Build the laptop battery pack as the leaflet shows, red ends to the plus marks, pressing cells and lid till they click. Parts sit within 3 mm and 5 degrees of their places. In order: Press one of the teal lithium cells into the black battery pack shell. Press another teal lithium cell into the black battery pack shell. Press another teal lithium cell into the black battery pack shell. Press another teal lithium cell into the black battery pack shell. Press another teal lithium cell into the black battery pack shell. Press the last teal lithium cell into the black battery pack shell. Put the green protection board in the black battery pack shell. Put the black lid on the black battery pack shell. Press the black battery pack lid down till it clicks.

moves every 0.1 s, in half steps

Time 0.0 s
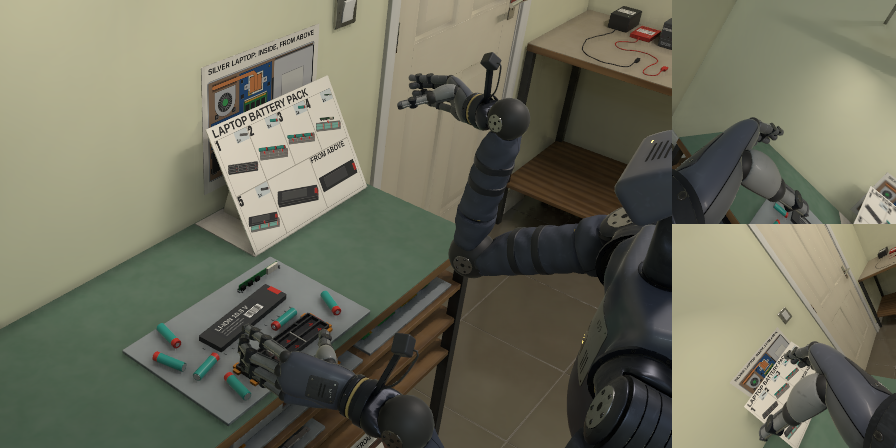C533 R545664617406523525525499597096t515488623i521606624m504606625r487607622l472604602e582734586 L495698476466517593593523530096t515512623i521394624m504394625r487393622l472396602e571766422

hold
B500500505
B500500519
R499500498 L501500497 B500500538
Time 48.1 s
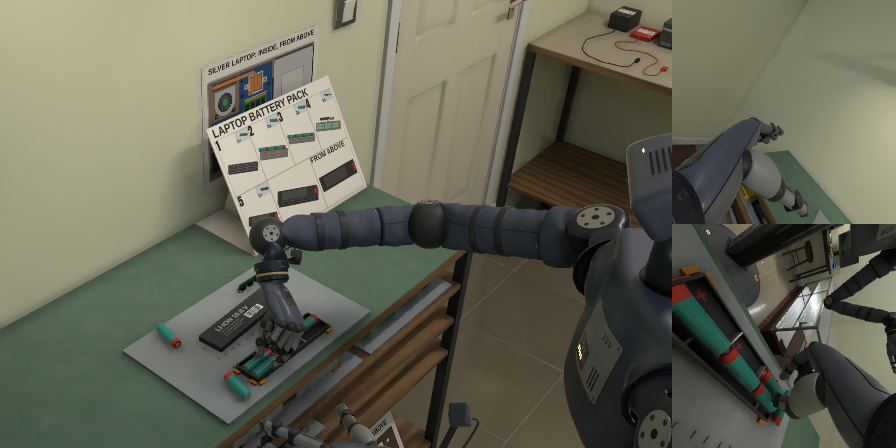C533 R486766539461583461579508439007t516531624i516564625m506543571r490540564l478539558e559718585 L504698436442517580581523554096t515512623i521394624m504394625r487393622l472396602e592766405

R498502500488502486500r500500504
R498508500491500490500t499503500i500495500
R498510500t500504499i500495499m500500499
R500514500t501509498i501490497m500500497r500500498l500501498
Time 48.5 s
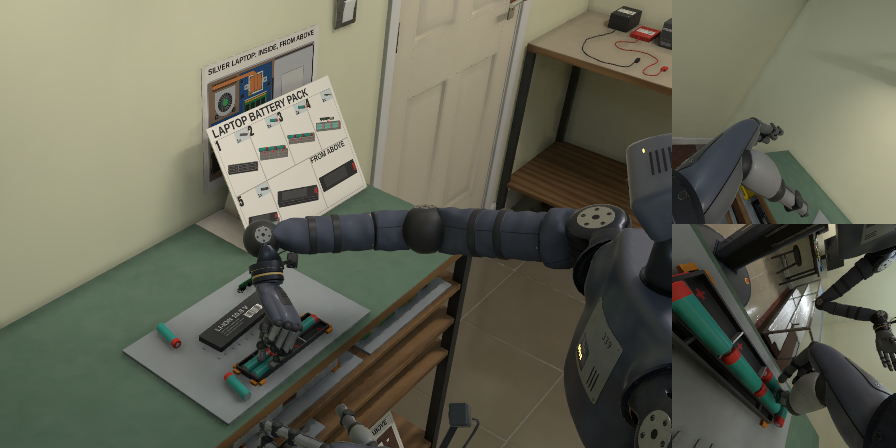C533 R485767539466583457579500438000t514537624i516558625m506543574r490540566l479539560e557719582 L504698436442517580581523554096t515512623i521394624m504394625r487393622l472396602e592766405

R500512502t501499501i500499500m500501500r500499500l501500500
R500508502t501496501i500502501m500500501
Rr500500501l500500501
Rt502495501i500502500
hold
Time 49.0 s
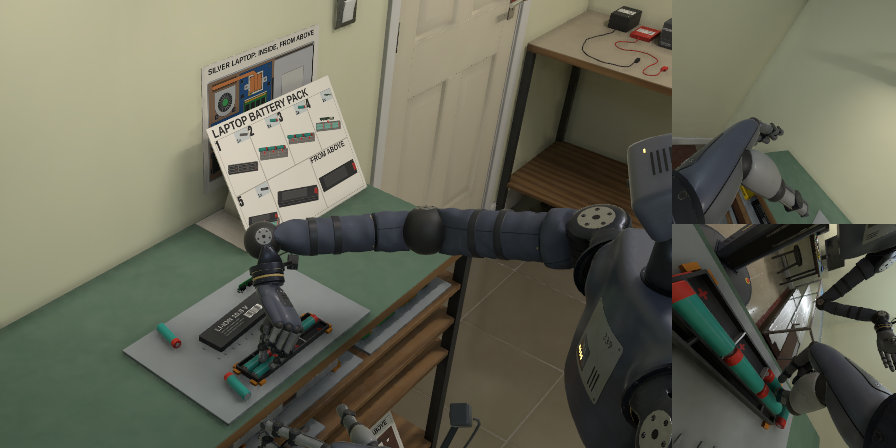C533 R486768539466583456579500438000t514537623i516559626m506543574r490540566l478539560e557719581 L504698436442517580581523554096t515512623i521394624m504394625r487393622l472396602e592766405

R498504500t503490502i499505500
R497492503498504500500t503483502i499510500
R493480504497508503500t503481502i499508500
R484476510493518506500t502481501
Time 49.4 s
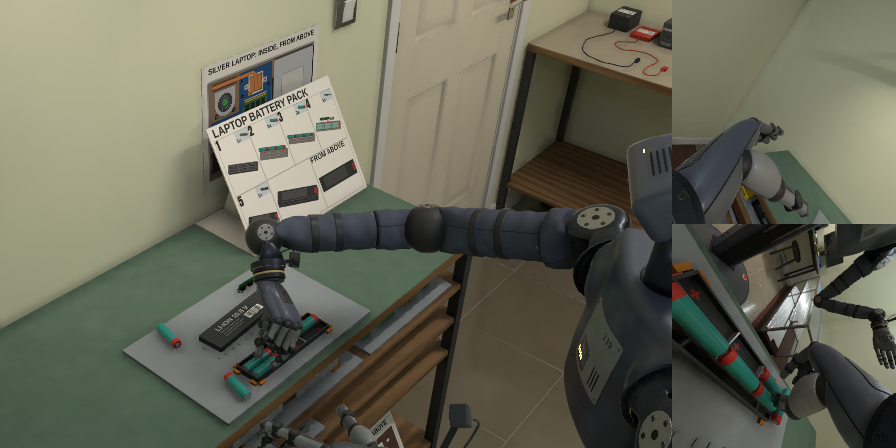C533 R485765539463582457576501435016t516524625i515568625m506543574r490540566l478539560e558719583 L504698436442517580581523554096t515512623i521394624m504394625r487393622l472396602e592766405

R478480512490524509500i500501500
R476484510489528513500t499502500
R475488508487532514500t498507500
R474490511489534513500t499508500e531512534
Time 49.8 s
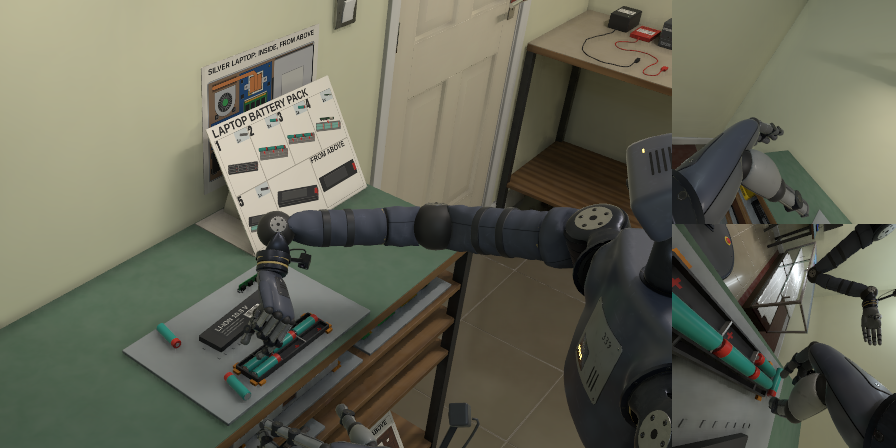C533 R479762541447575460560500420018t515523625i515568625m506543574r490540566l478539560e563721589 L504698436442517580581523554096t515512623i521394624m504394625r487393622l472396602e592766405

R472492511491534515500e530510532
R471494509491534515500t500502500e529512528
R471494509493534514500
R471496509495534512500
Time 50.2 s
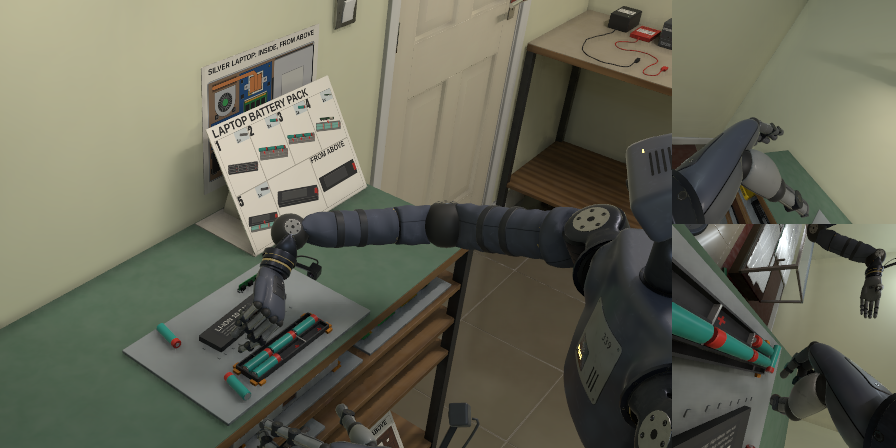C533 R472760544431567472538500407015t515526625i515568625m506543574r490540566l478539560e569723595 L504698436442517580581523554096t515512623i521394624m504394625r487393622l472396602e591766405

R469496510497536511500
R467498510498536509500
R467496508498536509500
R467498508498536507500
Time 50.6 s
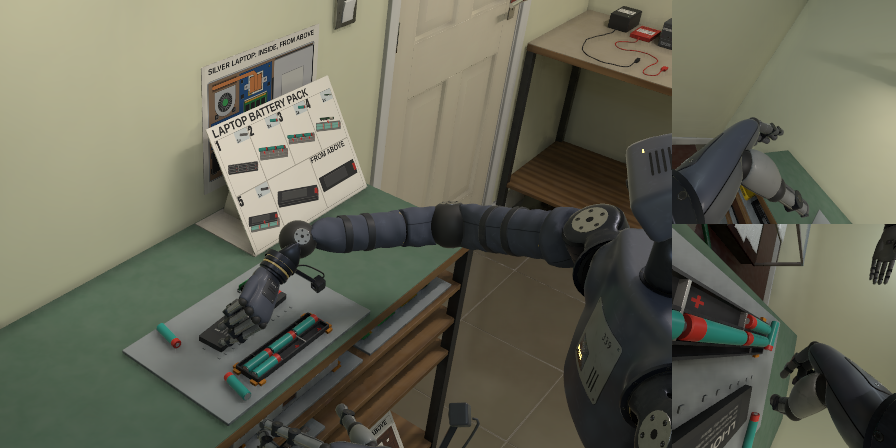C533 R464759547422562491512500401015t515526625i515568625m506543574r490540566l478539560e571725597 L504698436442517580581523554096t515512623i521394624m504394625r487393622l472396602e591766405

R467500508499536504500
R467498508501538504500
R467498508500538502500e485474499
R465498509500536500500
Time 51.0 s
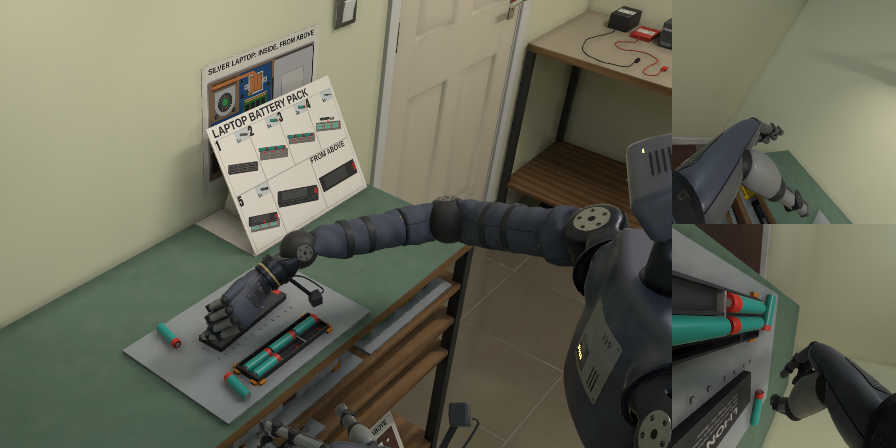C533 R457759550422561513484500401015t515526625i515568625m506543574r490540566l478539560e570722597 L504698436442517580581523554096t515512623i521394624m504394625r487393622l472396602e591766405

R465500509500536498500
R465500507499538496500
R463500507499538496500
R463502509497538495500
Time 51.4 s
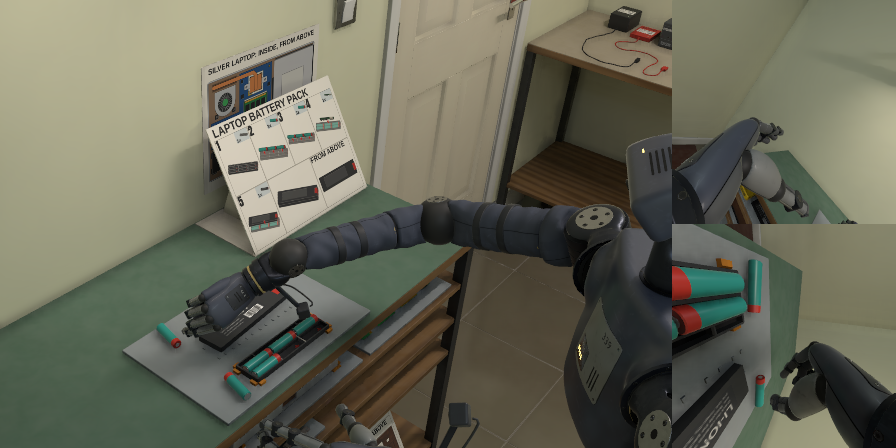C533 R449759552429563533458500409015t515526625i515568625m506543574r490540566l478539560e564720592 L504698436442517580581523554096t515512623i521394624m504394625r487393622l472396602e592766405

R464502511496538493500
R464502511496536491500
R463504509493536489500
R465506509491534490500
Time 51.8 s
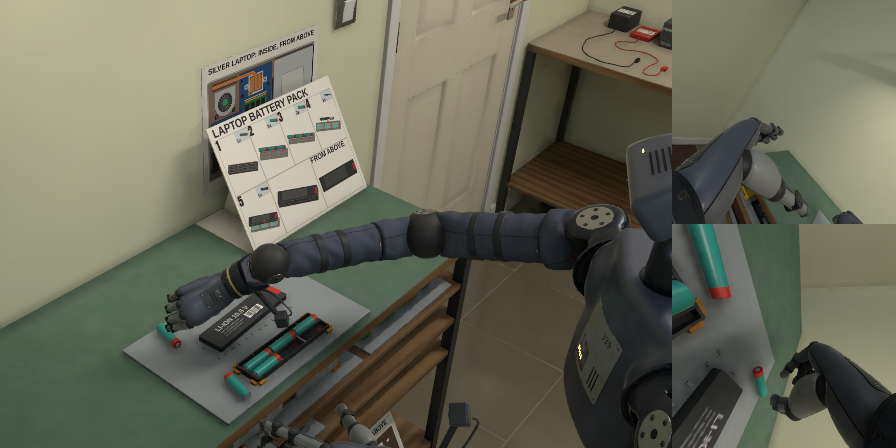C533 R441760555444569546436500423015t515526625i515568625m506543574r490540566l478539560e557721581 L504698436442517580581523554096t515512623i521394624m504394625r487393622l472396602e592766405

R469508510492530492500
R475510508494524493500
R483510506494518493500
R492508502497510497500
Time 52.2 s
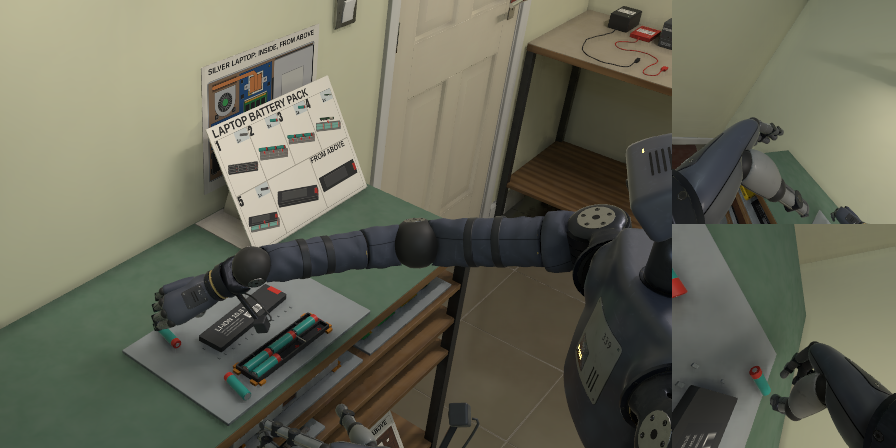C533 R437762556456574551424500435015t515526625i515568625m506543574r490540566l478539560e552719571 L504698436442517580581523554096t515512623i521394624m504394625r487393622l472396602e592766405

R498506500
R500504500500502500500
hold
hold
hold
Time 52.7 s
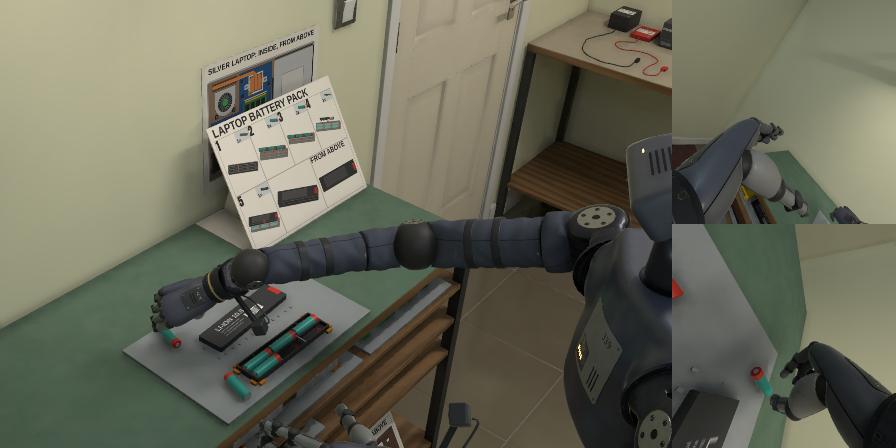C533 R437763556457574551423500436015t515526625i515568625m506543574r490540566l478539560e551720570 L504698436442517580581523554096t515512623i521394624m504394625r487393622l472396602e592766405

R500510502
R499522502500502500500
R500530500
R500528498t500505500i500496500
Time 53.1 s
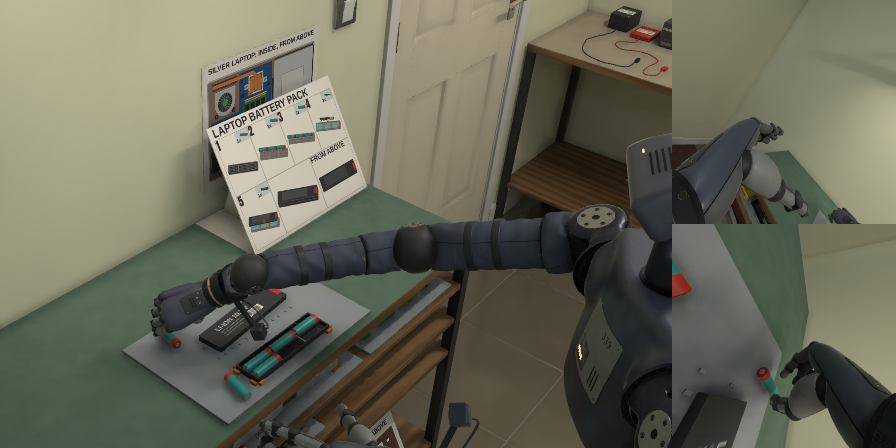C533 R437767556457574552423500436015t515526625i515568625m506543574r490540566l478539560e551721568 L504698436442517580581523554096t515512623i521394624m504394625r487393622l472396602e592766405

R500522500t500506500i500495500
R500514500t500506500i500495500
R500510500t499506500i500495500
R500506500t499501500i500495500
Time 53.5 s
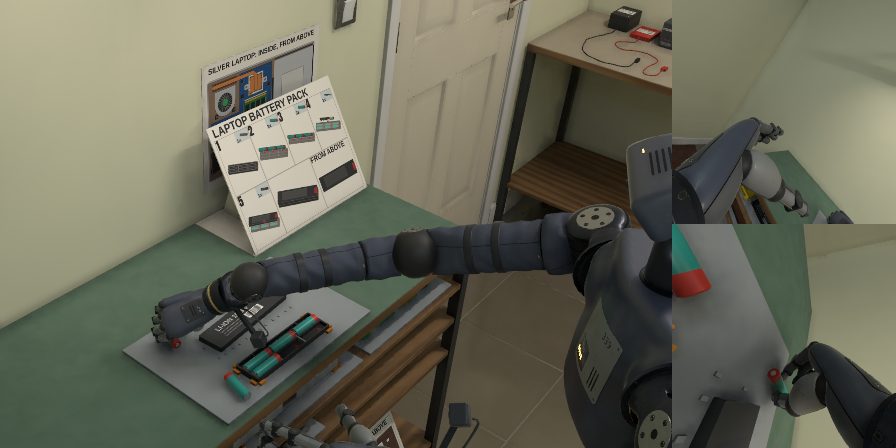C533 R437771557457574552423500436006t515532625i515563626m506543574r490540566l478539560e551722567 L504698436442517580581523554096t515512623i521394624m504394625r487393622l472396602e592766405

Rt500502499i500498499
Rt501508498i501493498m500500499r500500499l501500499
Rt502515495i502489496m500500497r500500497l501500497
Rt502518494i502485495
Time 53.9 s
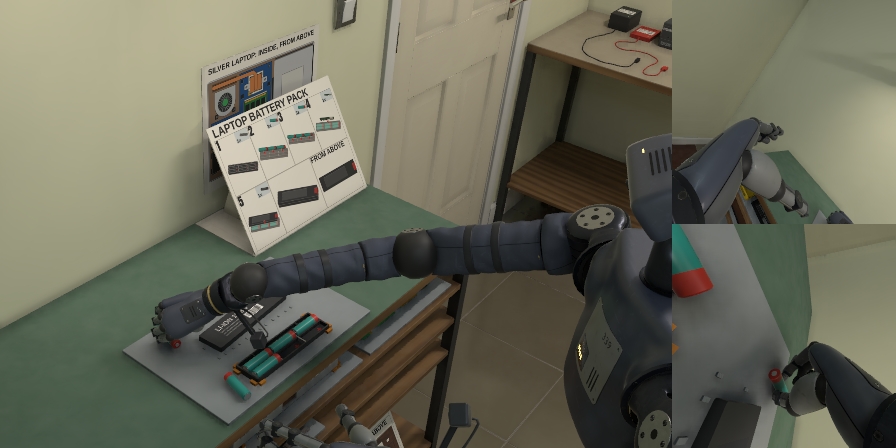C533 R437771557457574552423500436005t515533625i515561625m506544573r490540565l479539559e551722566 L504698436442517580581523554096t515512623i521394624m504394625r487393622l472396602e592766405

R502498500m500500497r500500497l501500497
R506486499502496501500i503484495m500500497r500500497l501500498
R512474499505490503500m500500497l500500498
R523470501507482502500m500500497r500500497l500500498
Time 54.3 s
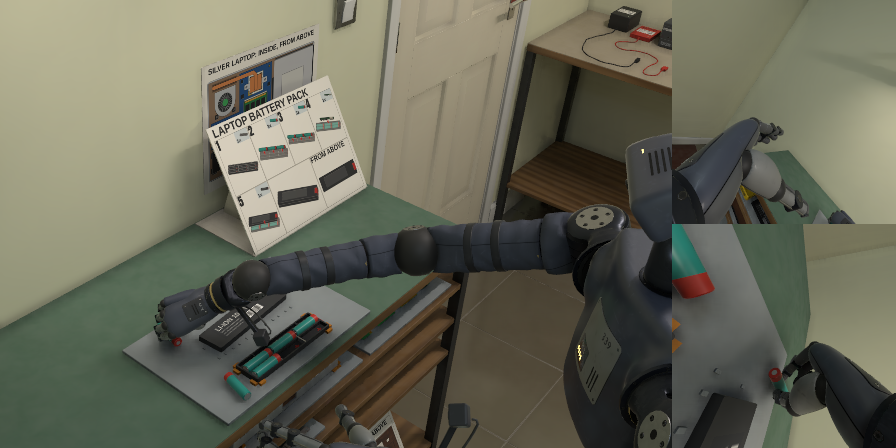C533 R438768556455573551425500434004t515534624i516561626m506544569r490540561l479539555e553722570 L504698436442517580581522554096t515512623i521394624m504394625r487393622l472396602e592766405

R533474500509474504500
R539478499510470506500i502484494m500500497r500501497l500501498
R541482500510468506500e535492566
R543486500510466506500m500500497r500501498l500501498e536486563
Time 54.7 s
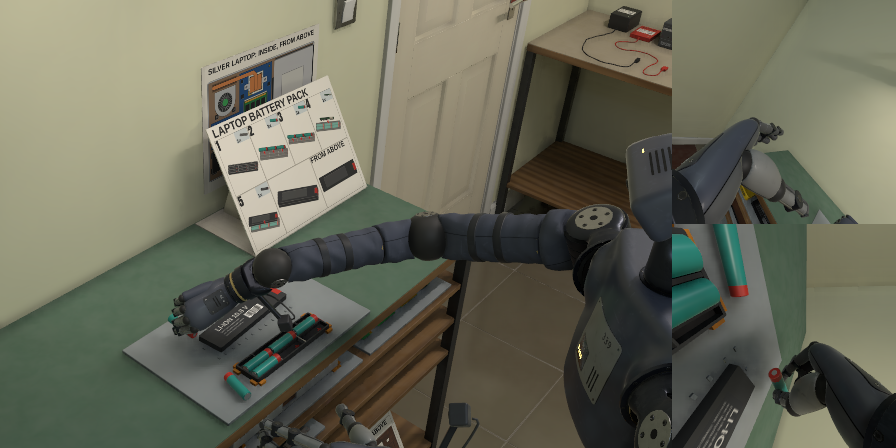C533 R445763556442567546441503420004t515534624i516561625m506544566r490541558l479540553e559722584 L504698436442517580581523554096t515512623i521394624m504394625r487393622l472396602e592766405

R545490499510464506500
R545492499507464504500
R543492500507464504500t503516495m500501498r500501499l500501499
R543492500507464502500
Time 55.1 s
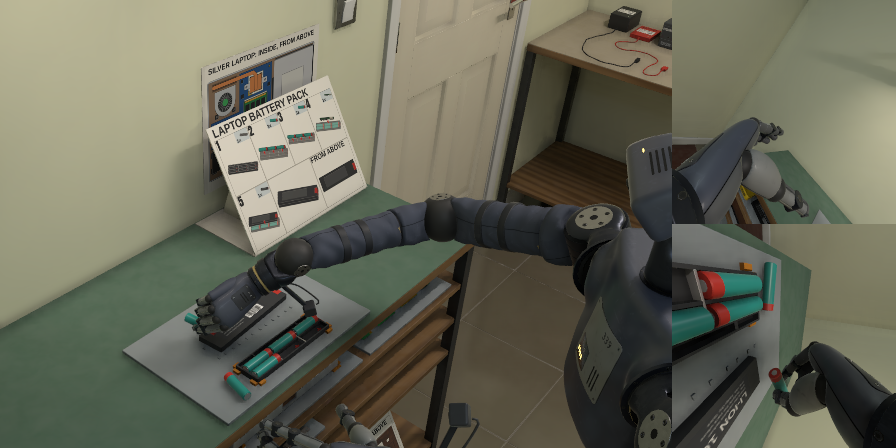C533 R454761555429562533463507407004t515534624i516561625m507544564r490541557l478541552e567719595 L504698436442517580581523554096t515512623i521394624m504394625r487393622l472396602e592766405

R544496502504464501500
R544496502504464501500r499501499
R542496502504462499500
R542494502504462499500
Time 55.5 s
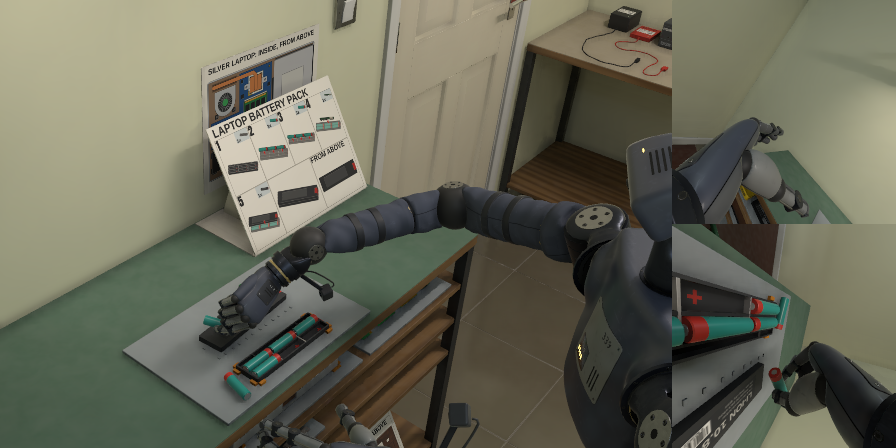C533 R463760555422561515489510401004t516534624i516561625m507545563r490542556l478542551e573717602 L504698436442517580581523554096t515512623i521394624m504394625r487393622l472396602e592766405

R541496500503464497500
R541498500505464495500
R541498500505464495500
R541498500504464493500
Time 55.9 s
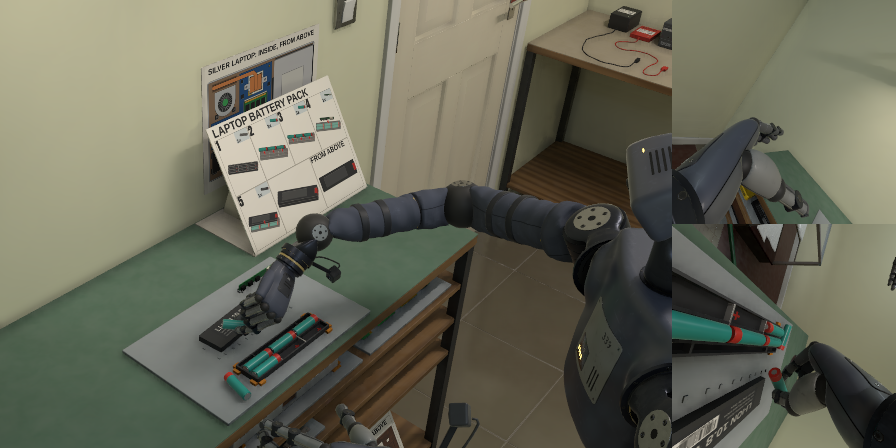C533 R471759554422562498513513402004t516534624i516561625m507545563r490542556l478542551e578718605 L504698436442517580581523554096t515512623i521394624m504394625r487393622l472396602e592766405

R539498501506464492500
R539498501508464492500e497488503
R539500501508466490500
R539500499510466489500
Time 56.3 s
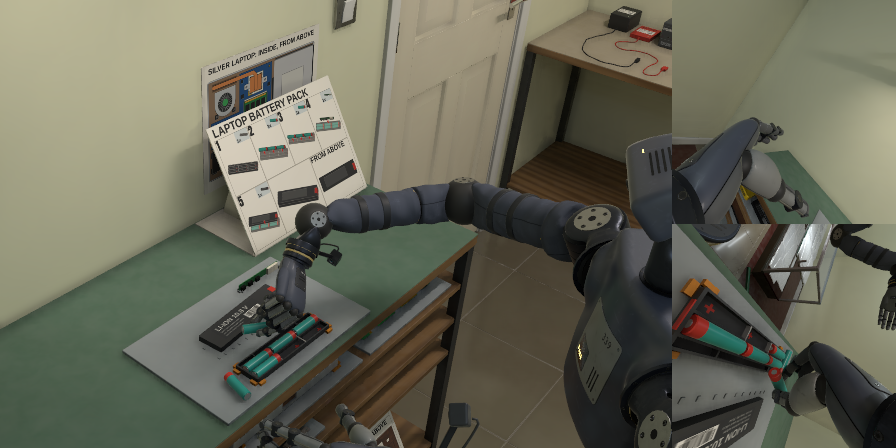C533 R482760553429567480542517411004t516534624i516561625m507545563r490542556l478542551e578716606 L504698436442517580581523554096t515512623i521394624m504394625r487393622l472396602e591766405

R539502499512468489500
R537504499513468486500
R536506497515468486500
R534506496516472488500
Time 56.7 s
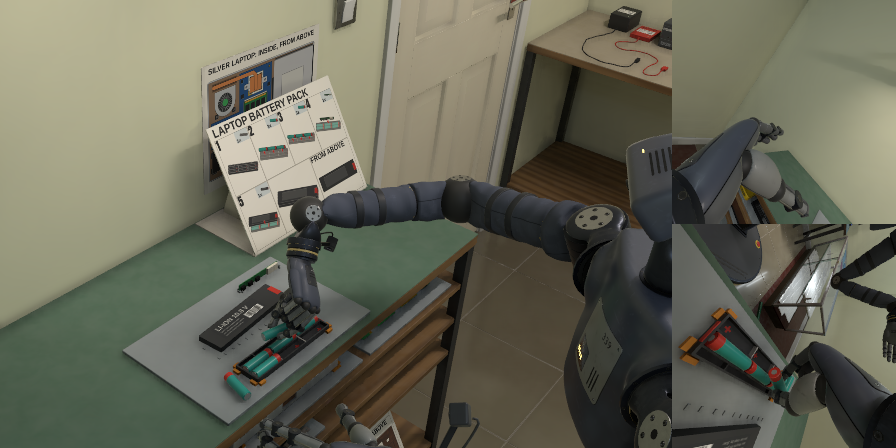C533 R490761553441575471563520425004t516534624i516561625m507545563r490542556l478542551e575715605 L504698436442517580581523554096t515512623i521394624m504394625r487393622l472396602e591766405

R532508496514476490500
R526508498513480493500
R518510500511484493500
R510510500
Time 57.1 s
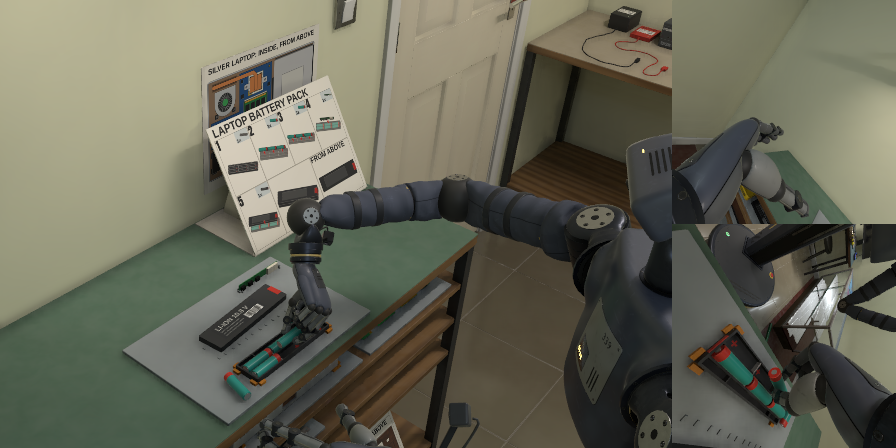C533 R496763552450581470575523438004t516534624i516561625m507545563r490542556l478542551e573714603 L504698436442517580581523554096t515512623i521394624m504394625r487393622l472396602e591766405

R504508499501496498500
hold
hold
hold
R500510498500498500500
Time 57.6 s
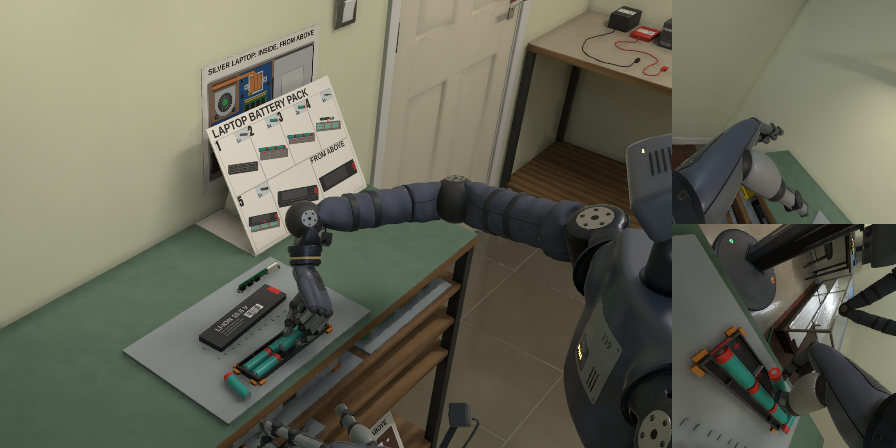C533 R497764552452582469577522440004t516534624i516561625m507545563r490542556l478542551e573714603 L504698436442517580581523554096t515512623i521394624m504394625r487393622l472396602e591766405

R498518499498494500500
R500518498
R500510500
R500506500
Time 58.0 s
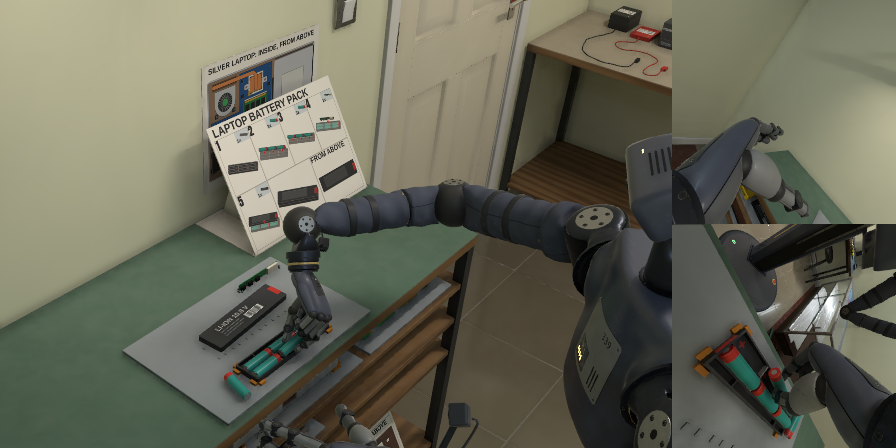C533 R497767552453582467578522442004t516534624i516561625m507545563r490542556l478542551e572715602 L504698436442517580581523554096t515512623i521394624m504394625r487393622l472396602e591766405

R498506499
R495506497
R495506495t501511496i501488496
Rt500503499i500495499
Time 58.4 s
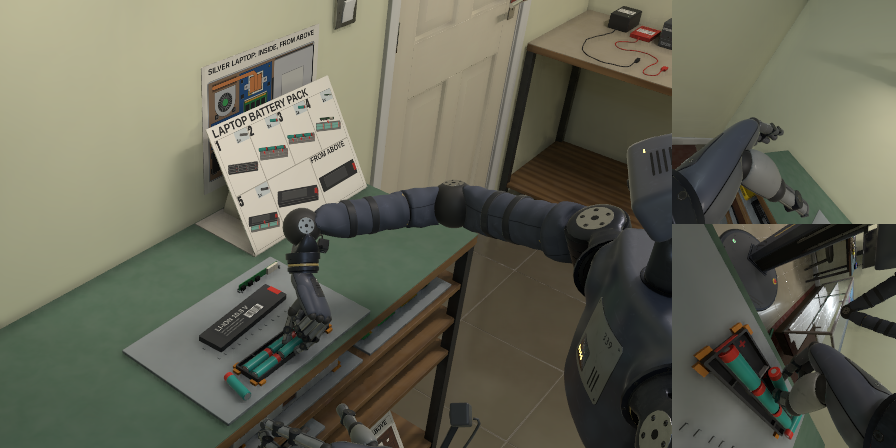C533 R497768551452582467578522442004t516535624i515562625m507545563r490542556l478542551e572716601 L504698436442517580581523554096t515512623i521394624m504394625r487393622l472396602e591766405

R498502499t500498500i501500500
Rt500497501i500501500
Rt500495500i500502499
hold
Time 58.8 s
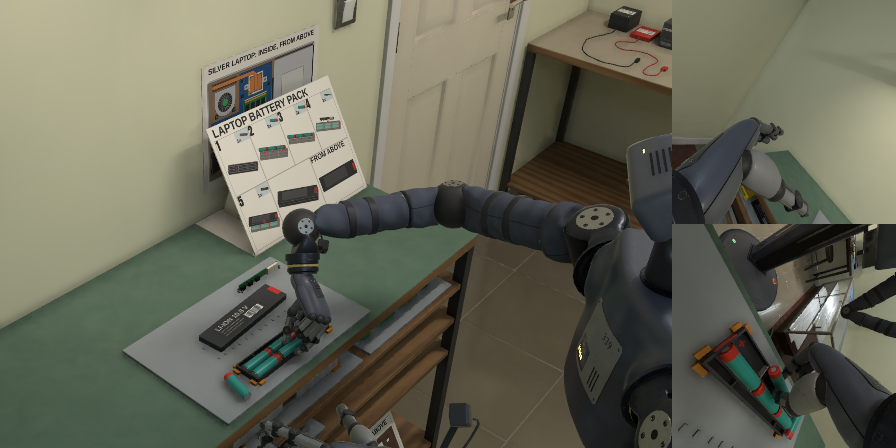C533 R496768551453582467578522442006t515534624i515565626m507545562r490542556l478542551e572716601 L504698436442517580581523554096t515512623i521394624m504394625r487393622l472396602e591766405

hold
Rt500494501
Rt500494502
R497494503494500493500t500493502i500499500m500499511r500498510l501497509e493490496
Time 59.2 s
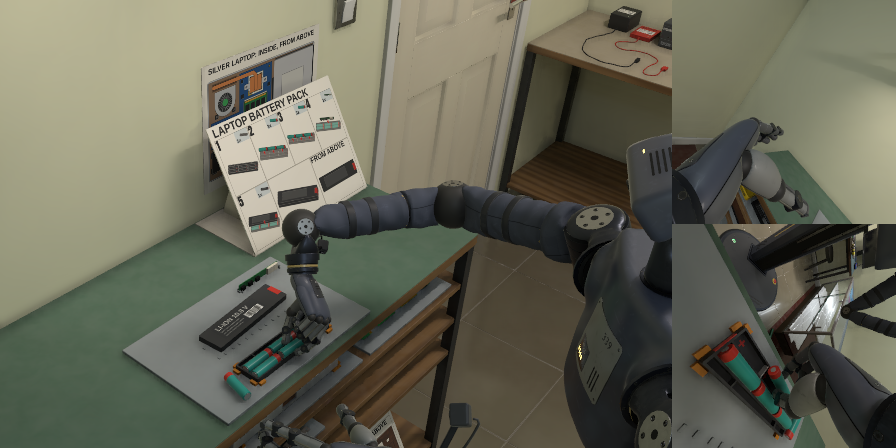C533 R497768551453582467578521442007t515533623i515566625m507545563r490542556l478542551e572716601 L504698436442517580581523554096t515512623i521394624m504394625r487393622l472396602e591766405

R496488507491502488500t500500501i501496499l501497508
R496488509488502486500t500506498i501491498m500500506r500499505l501499504
R499492506491502488500t500496501i500500501m500500502r500500502l500500502
R499494504494500493500t500495501i499503501m500500502
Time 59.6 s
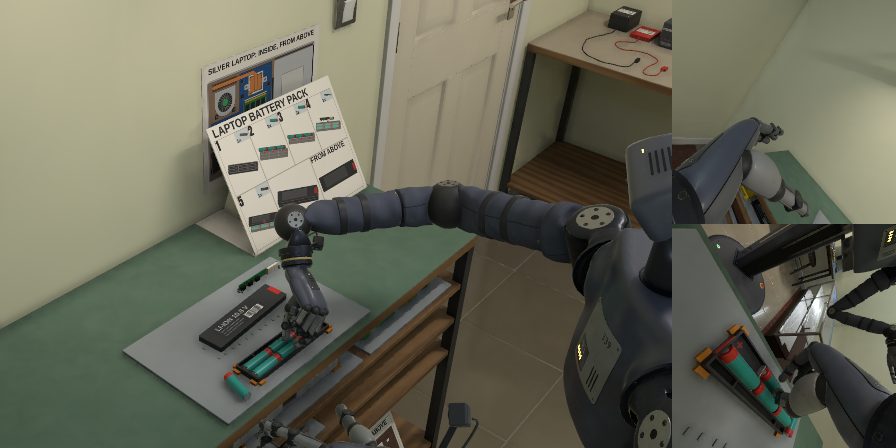C533 R496766552460583462579510439005t515533624i516562625m507544572r490540565l479539559e569715599 L504698436442517580581523554096t515512623i521394624m504394625r487393622l472396602e592766405

Rr500500502
Rt500498500
hold
R500500500500502498500t500506500i500497500
R500502500494502491500t500505500i500496500
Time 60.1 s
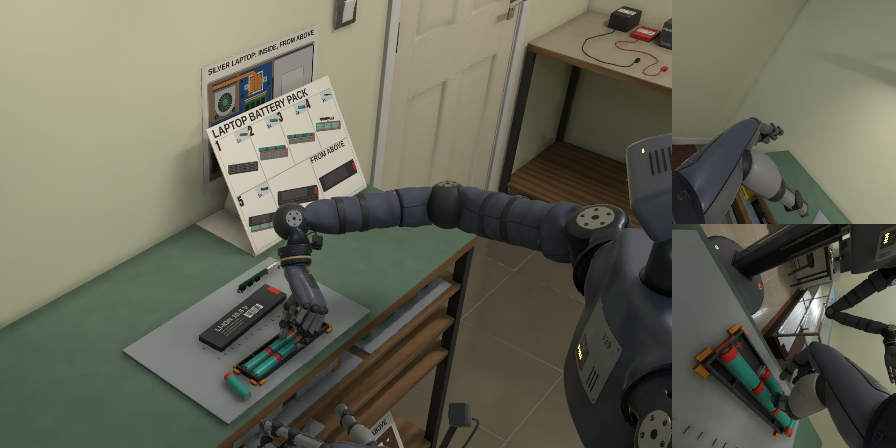C533 R496766552461583461579509440010t515529624i515564625m507544574r490540566l478539560e569715599 L504698436442517580581523554096t515512623i521394624m504394625r487393622l472396602e592766405

R498504500490502486500t500505500
R499508502493502489500
R500510500497500497500t501507498i501494498m500500499r500500499l500500499
R500512500t502511496i502488496m500500497r500500497l501500497
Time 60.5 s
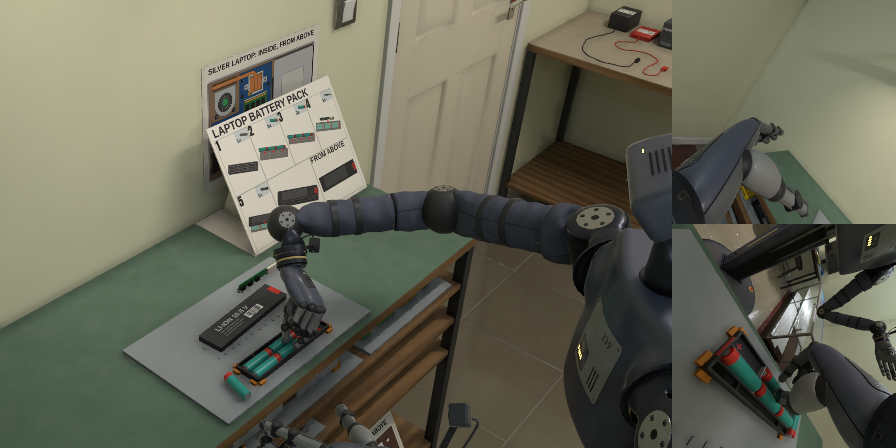C533 R496767552466584457579500438000t515537624i516559625m507544574r490540566l478539560e567716596 L504698436442517580581523554096t515512623i521394624m504394625r487393622l472396602e592766405

R500512500t502513495i502486495
Rt501507498i501493498m500500497r500500497l501501497
R500508502t501500500i500499500m500500497r500500497l501500497
Rm500500497l500501498
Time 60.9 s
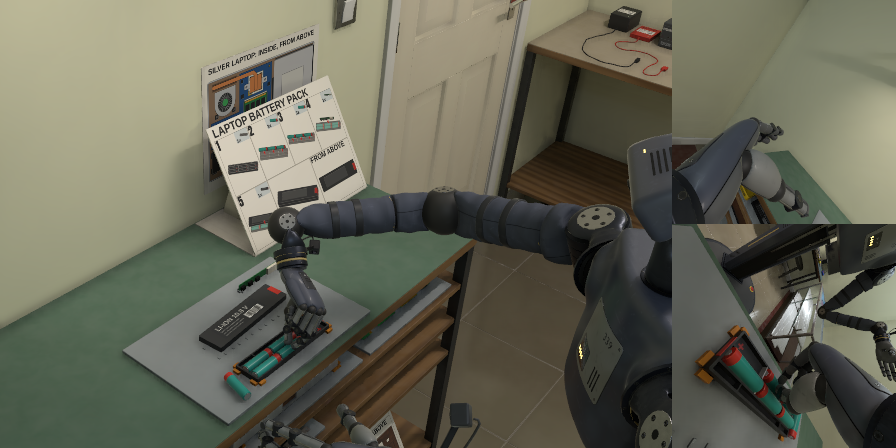C533 R496767552466584457579500438000t515541622i516555624m507544570r490540562l479539556e567717596 L504698436442517580581523554096t515512623i521394624m504394625r487393622l472396602e592766405

Rr500501498
R500506500
R498494499501504498500t501498501i500501500m500500501r500501501l500500501
R495480497505508495500t501493502i499505501m499500502r500500504l500500503
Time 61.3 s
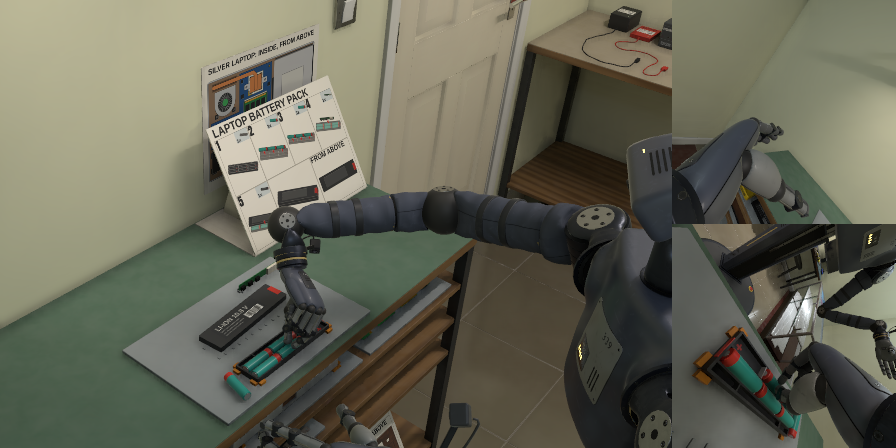C533 R496766552466584458578500437000t515539623i516556624m507544569r490541561l478540555e567716596 L504698436442517580581523554096t515512623i521394624m504394625r487393622l472396602e592766405

R491474490509516494500t500490502i499507501m499501504r500499505l500500503
R490474484510524491500i499507501l500500503
R489480480511530487500m500500502r500500502
R485486479513532485500m500500501r500500501
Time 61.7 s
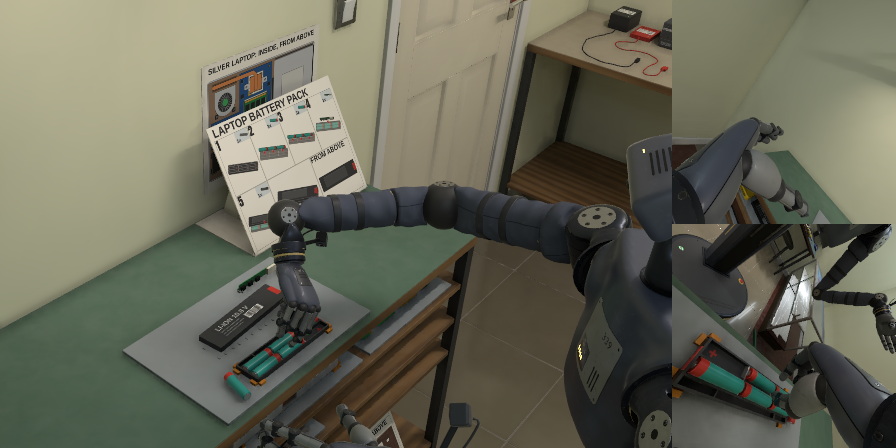C533 R494762549467590472565500424009t515530624i515563625m506545573r490540566l478540559e566714597 L504698436442517580581523554096t515512623i521394624m504394625r487393622l472396602e592766405

R483488480513532485500m500499501
R483490480513534485500l501499501
R485490479510534483500m500499501e485484489
R485492479508532484500e485484487
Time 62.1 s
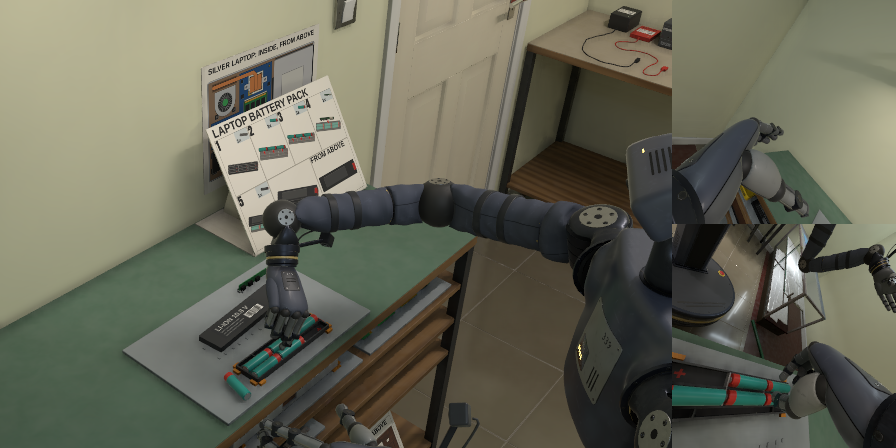C533 R490760545474596487544500410009t515530624i515564625m506544574r490540566l479539560e563711594 L504698436442517580581523554096t515512623i521394624m504394625r487393622l472396602e592766405

R483494481508532482500
R483494481508532482500
R481494480506534482500
R481496480503534481500
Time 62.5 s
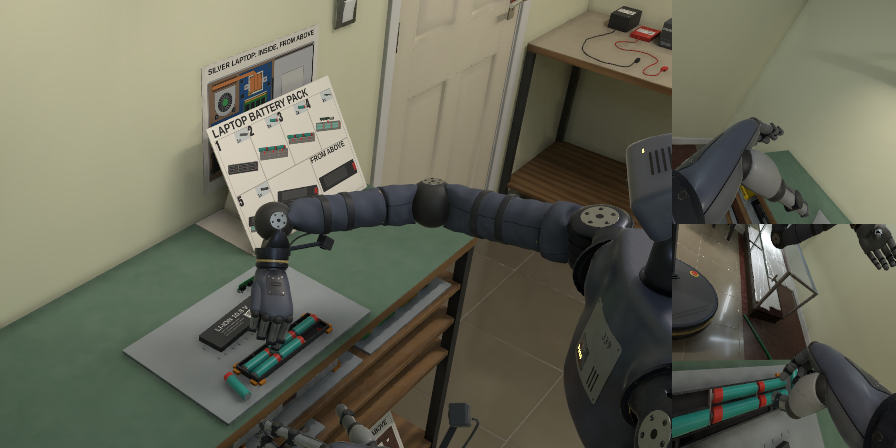C533 R487759542486599497521500402009t515530624i515564625m506544574r490540566l479539560e560709590 L504698436442517580581523554096t515512623i521394624m504394625r487393622l472396602e592766405

R483498481503532481500
R483498481502532481500
R482498484502534481500
R482498484499534480500
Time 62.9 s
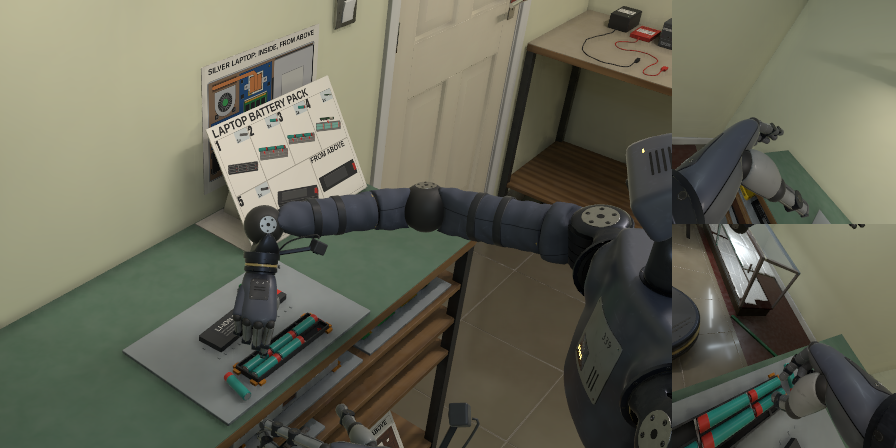C533 R483759538501600500496500400009t515530624i515564625m506544574r490540566l479539560e556708585 L504698436442517580581523554096t515512623i521394624m504394625r487393622l472396602e592766405

R482498484497532480500
R484500483497532480500e487490479
R484500483497532480500e488494478
R482500486496532483500e489498480
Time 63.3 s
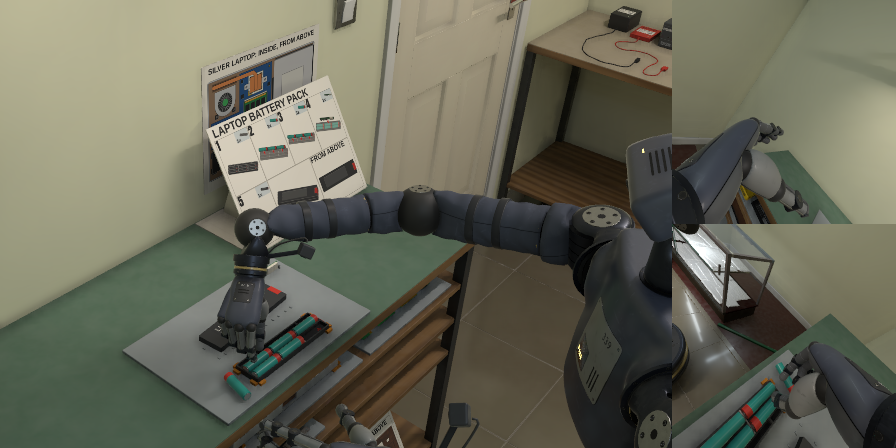C533 R480759534515599496472500404009t515530624i515564625m506544574r490540566l479539560e552707580 L504698436442517580581523554096t515512623i521394624m504394625r487393622l472396602e592766405

R482502484494532483500
R482502486491534482500
R484504485491534482500
R482506486490532484500
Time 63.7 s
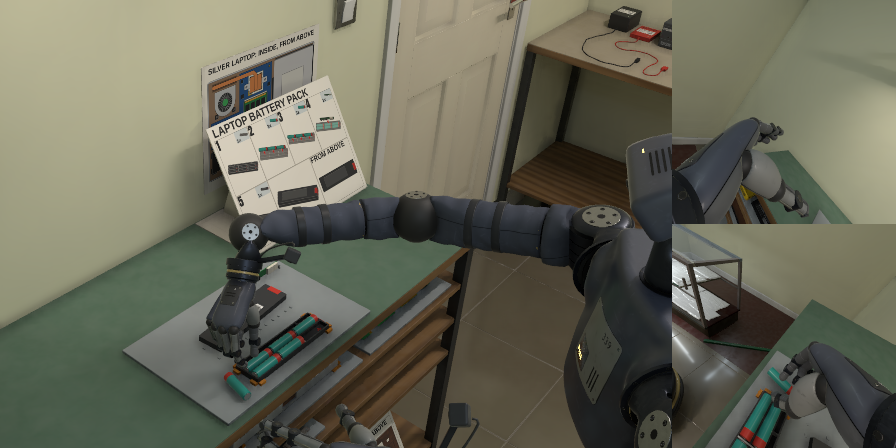C533 R477759531526595485449500414009t515530624i515564625m506544574r490540566l479539560e551708575 L504698436442517580581523554096t515512623i521394624m504394625r487393622l472396602e592766405

R482506486488532484500
R485506487488532484500
R485508487488532486500
R487510489489528488500
